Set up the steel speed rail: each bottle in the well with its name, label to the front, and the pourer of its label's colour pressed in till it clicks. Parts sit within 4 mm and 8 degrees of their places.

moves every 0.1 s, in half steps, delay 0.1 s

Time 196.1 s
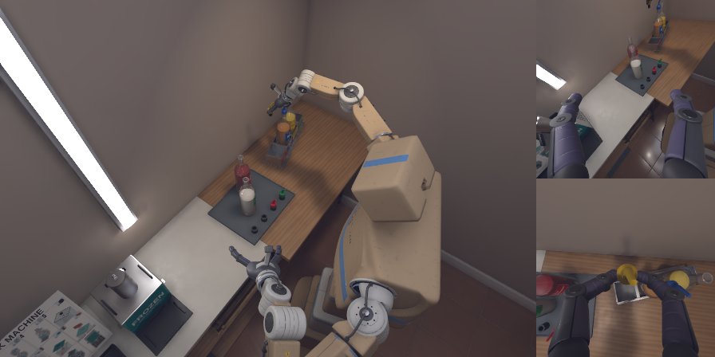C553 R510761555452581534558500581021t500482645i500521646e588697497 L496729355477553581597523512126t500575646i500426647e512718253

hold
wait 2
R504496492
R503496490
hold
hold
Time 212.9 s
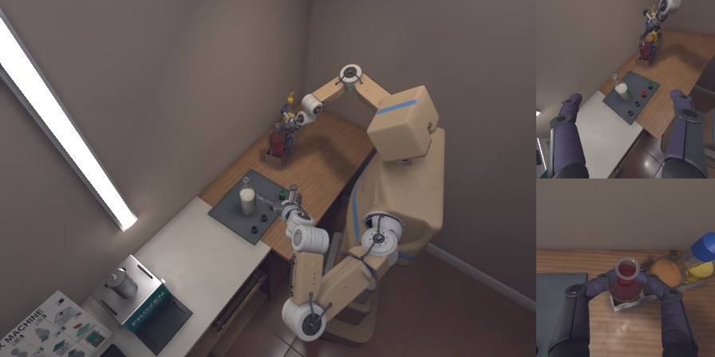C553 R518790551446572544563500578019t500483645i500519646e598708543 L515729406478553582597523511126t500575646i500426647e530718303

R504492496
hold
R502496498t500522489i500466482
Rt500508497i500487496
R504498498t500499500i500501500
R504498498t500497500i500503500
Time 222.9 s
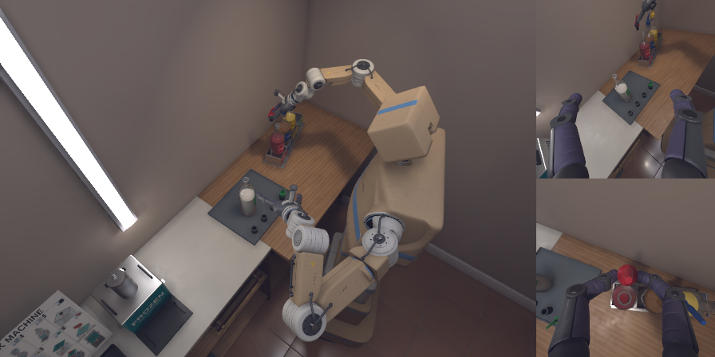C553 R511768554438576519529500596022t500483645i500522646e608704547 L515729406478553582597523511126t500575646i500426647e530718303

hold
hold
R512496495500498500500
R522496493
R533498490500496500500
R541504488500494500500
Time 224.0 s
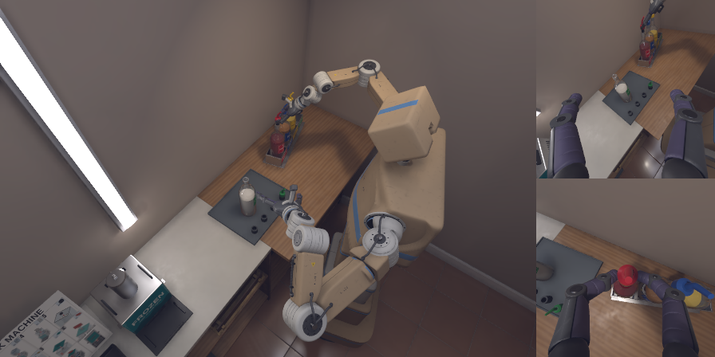C553 R519774551437576516525500597022t500483645i500522646e616708550 L515729406478553582597523511126t500575646i500426647e530718303

R504530498
R504526498
R506524498
R504528500
R504530500
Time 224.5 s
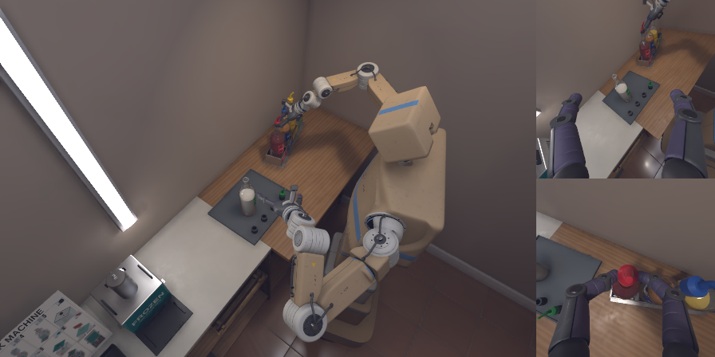C553 R519779551436575517526500597021t500484644i500522646e616710550 L516729405478553582597523511126t500575646i500426647e530718303

hold
hold
R506518500
R506508500
R504498500
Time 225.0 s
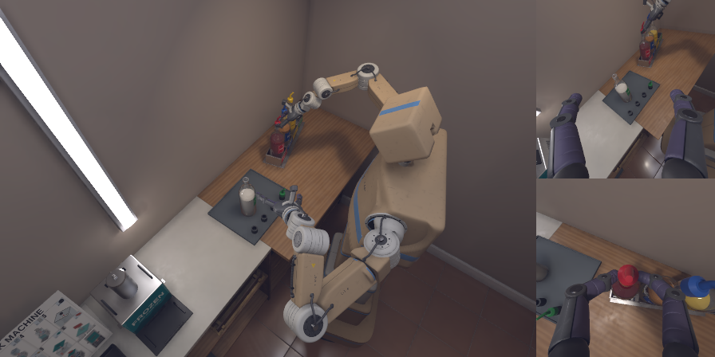C553 R519779551436575517526500597021t500484644i500522645e615710550 L515729405478553582597523511126t500575646i500426647e530719303

R506490500
R506490500
R504490498
hold
hold
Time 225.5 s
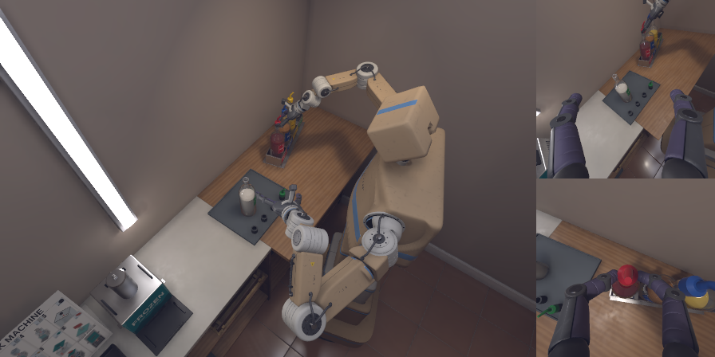C553 R519778551438576516525500597022t500483645i500522646e616709550 L515729406478553582597523511126t500575646i500426647e530718303

R502494498t500529484i500456475
R502496498t500511496i500483495
Rt500499500i500501500
Rt500497500i500503500
hold
R502498498
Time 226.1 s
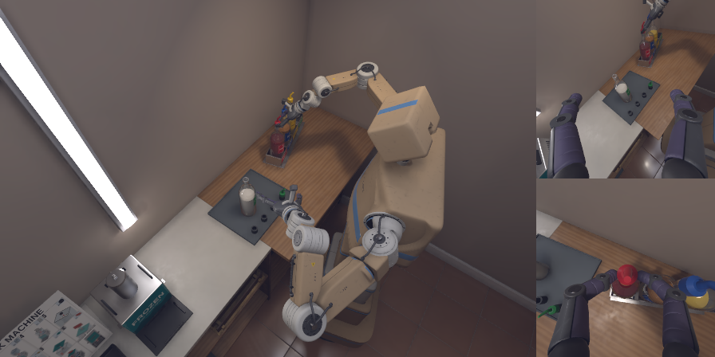C553 R519778551437576516525500597028t500480645i500524646e616709550 L515729405478553582597523511126t500575646i500426647e530718303

Rt500494500i500505500
R504490498t500484501i500514501
R504478498t500484501i500513501
R506462496i500509500
R511454489t500495500
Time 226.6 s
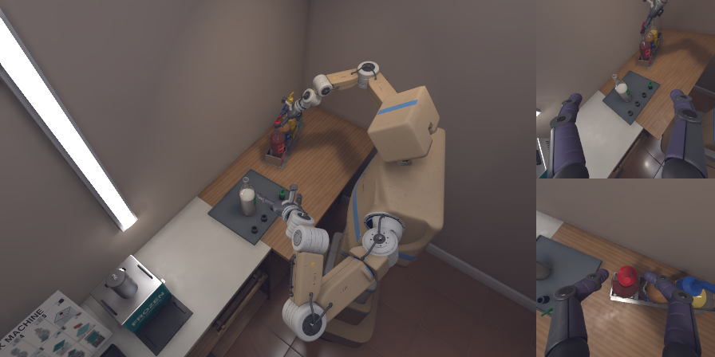C553 R519775551437576516525500597054t500465646i500536647e616709550 L515729406478553582597523511126t500575646i500426647e530718303

R523460477502500502500
R532474462502500504500
R529492442t500499500e504490500
R516508425500500502500
R495514410500498502500
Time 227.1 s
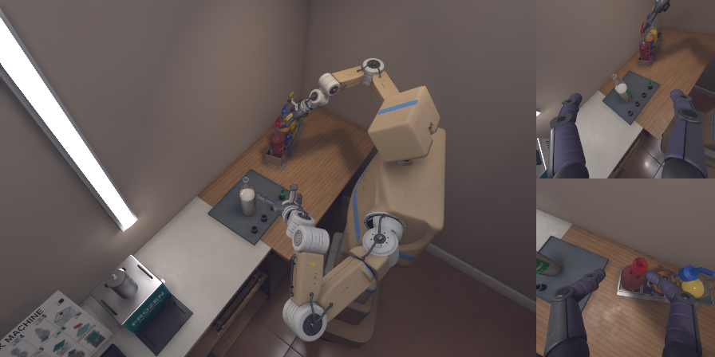C553 R525769539435574517525500597059t500462646i500538646e618705550 L516729406478553582597523511126t500575646i500426647e530718303

R478516401500496500500
R470512402500494498500
R470510402500494498500
R470508402500494500500
R470508400500494500500e412492443
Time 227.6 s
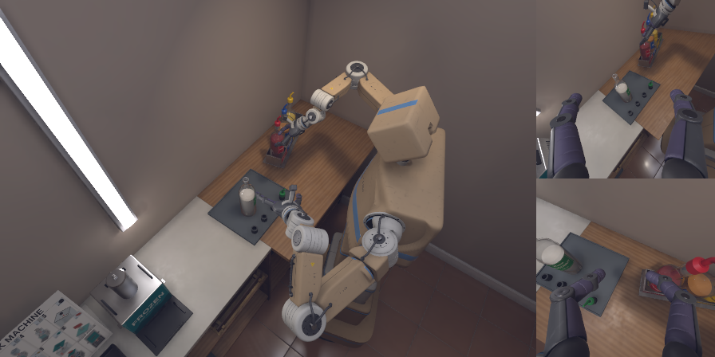C553 R517774512435574514521500598059t500462646i500538646e597704542 L515729405478553582597523511126t500575646i500426647e530718303

R472506400500496500500
R472504401500496502500
R472502398500494502500
R472502398500494504500
R474500399500496504500
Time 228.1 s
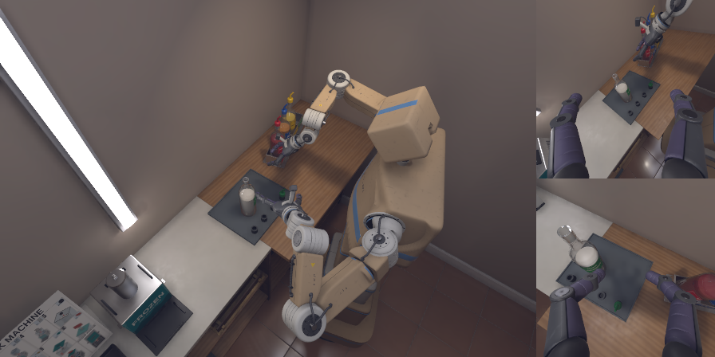C553 R508775485433574511516499599059t500462646i500538646e576704522 L515729405478553582597523511126t500575646i500426647e530718303

R474500399500496504500
R477500409500496502500
R481502423500496502500
R489500449498496502500
R494498470
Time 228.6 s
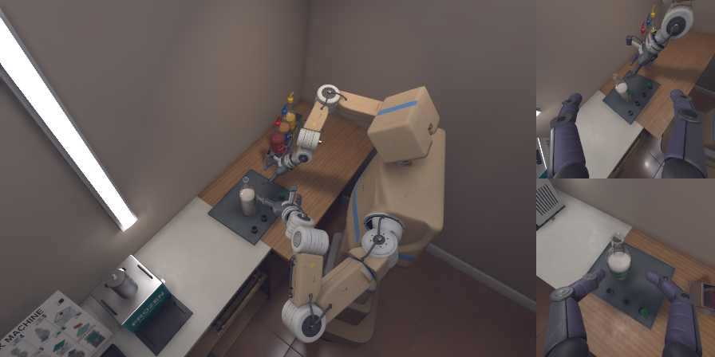C553 R501776462432572509513500599059t500462646i500538646e566705503 L515729405478553582597523511126t500575646i500426647e530718303

R499498488
R502496498500500502500
R504496502
hold
R504498502t500505500i500495500
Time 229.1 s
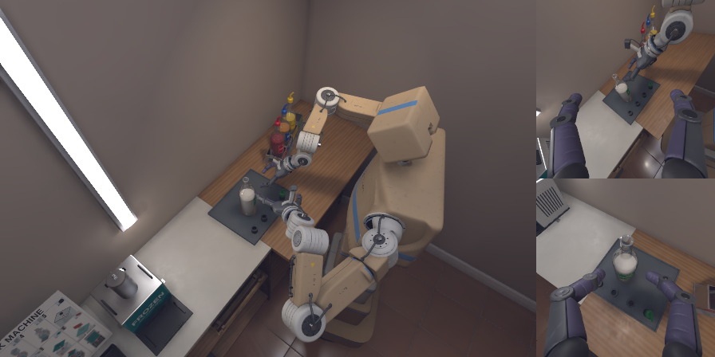C553 R501776461431572509513500599059t500462646i500538646e565706502 L515729405478553582597523511126t500575646i500426647e530718303

R498502502
R490508503t500505500
R476516505t500505500i500495500
R464524506t500505500i500495500
R456530507t500505500i500495500
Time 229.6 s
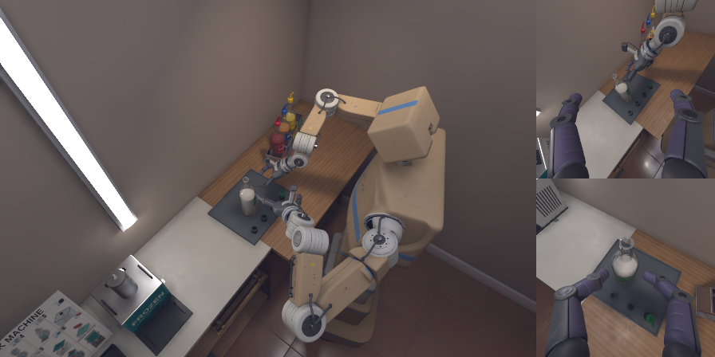C553 R495780461431572509513500599046t500469646i500531646e565709501 L515729405478553582597523511126t500575646i500426647e530718303

R452534507t500505500i500495500
R452534509t500505500i500495500
R460528508t500505500i500495500
R472518506t500505500i500495500
R486510503t500505500i500495500
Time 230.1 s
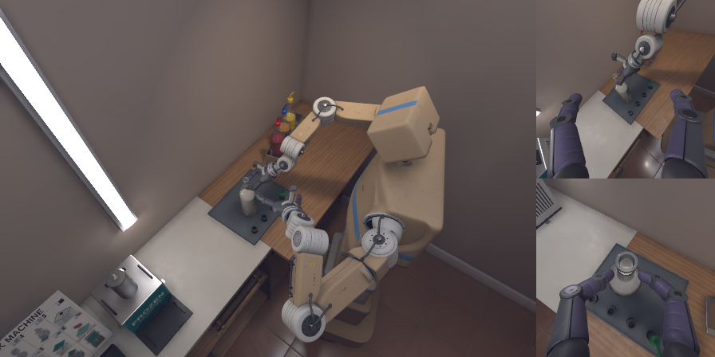C553 R484788463431572509513500599033t500476646i500525646e564714497 L515729405478553582597523511126t500575646i500426647e530718303

R496502502t500505500i500495500
Rt500505500i500495500
Rt500501500i500499500
Rt500511496i500483494
Rt500523489i500467483
Rt500531483i500457473
Ri500458475
Rt500530484i500458475
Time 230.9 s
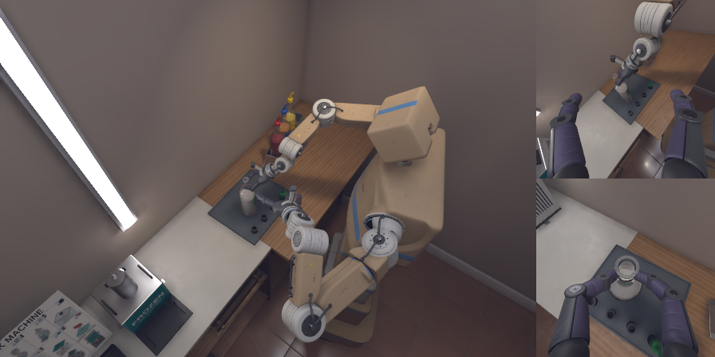C553 R482790463431572509513500599020t500482645i500519646e563715496 L515729405478553582597523511126t500575646i500426647e530718303

R504496504
hold
R504496504
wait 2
R504492504
R504486504
R506474502
R508462504
R517454509
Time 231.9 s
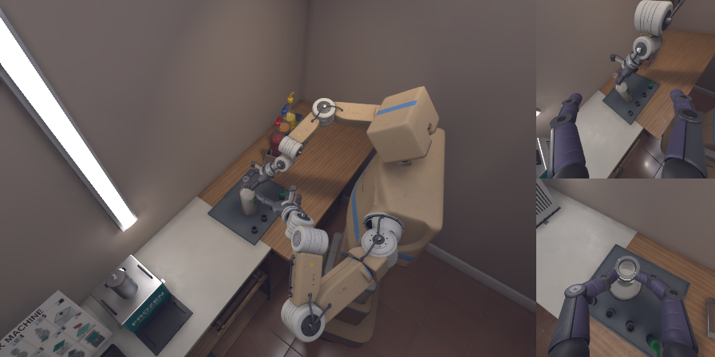C553 R483788464431572509512500599020t500482645i500519646e564714497 L515729405479553582597523511126t500575646i500426647e530718303

R527448516500502500500
R538444526500506500500
R546446535500508502500
R559452545500510502500
R567456554502510500500
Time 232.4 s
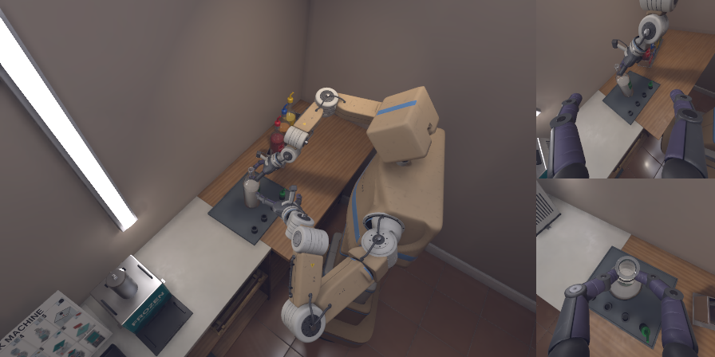C553 R490777469431572511516500599020t500482645i500519646e566707504 L515729405478553582597523511126t500575646i500426647e530718303

R576460562502512500500
R582464565500514500500e531460546
R580468569500514500500e534438536
R579472573502514500500e540426532
R575476580502516500500e544436533
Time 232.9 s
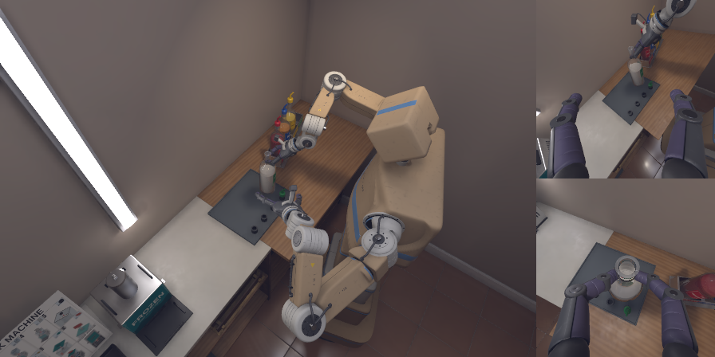C553 R511768487432571519527500596020t500482645i500519646e576692519 L515729405479553582597523510126t500575646i500426647e530718303

R569480584500518500500e547462541
R561484588500516500500e553472545
R558486593502516500500e559474549
R554488595502518500500e563490552
R550490597502518500500e570510560
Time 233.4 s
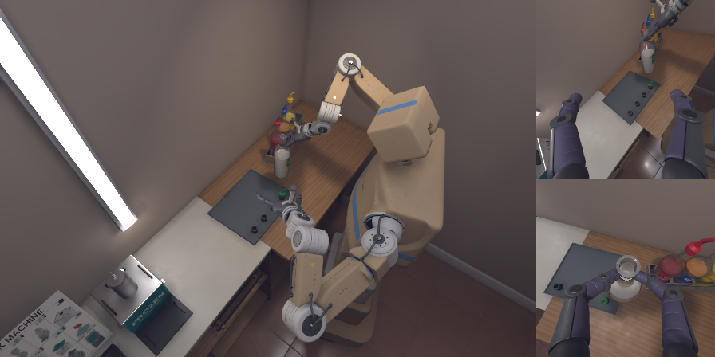C553 R527765511435571529541500591020t500483645i500519646e592685532 L515729405479553582597523510126t500575646i500426647e530718303

R548492597500518500500
R548492595500518500500
R548492595502518500500
R548492597502518502500
R548492595502516502500
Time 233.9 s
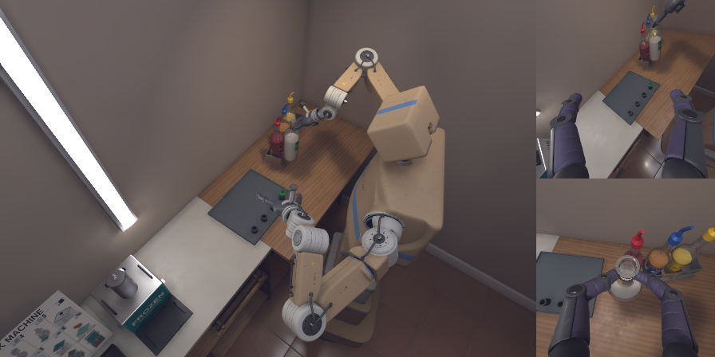C553 R539765538441571539555500583020t500483645i500519646e616692547 L515729406479553582597523510126t500575646i500426647e530718303

R546492591502516500500
R546490593500518500500
R546490593502518502500
R546490591502516502500
R546490591502516502500
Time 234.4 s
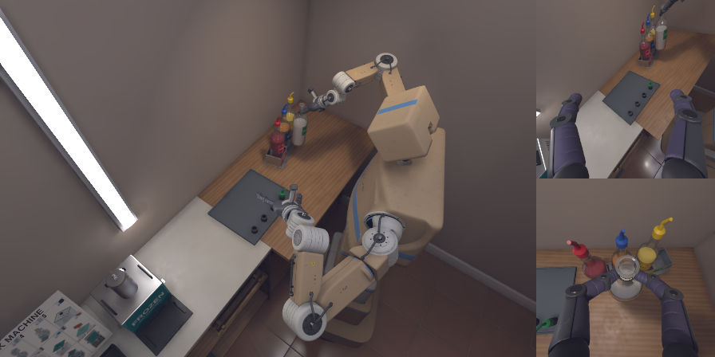C553 R552765565448570548567500574020t500483645i500519646e639703552 L515729406478553582597523510126t500575646i500426647e530719303

R546490591502516502500
R544490594502518502500
R533492588502514500500
R521492587502512500500
R505494584
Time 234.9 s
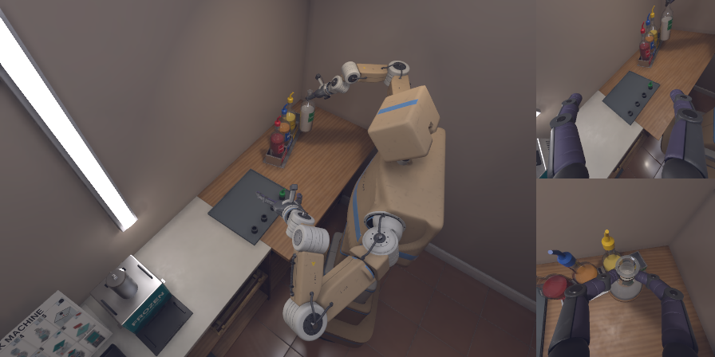C553 R562765591455570555577500564020t500483645i500519646e648709551 L516729406478553582597523511126t500575646i500426647e530719303

R491498579500502500500
R474500572500498500500
R462500566500496500500
R453500553500492500500e426478502
R450500541500490500500
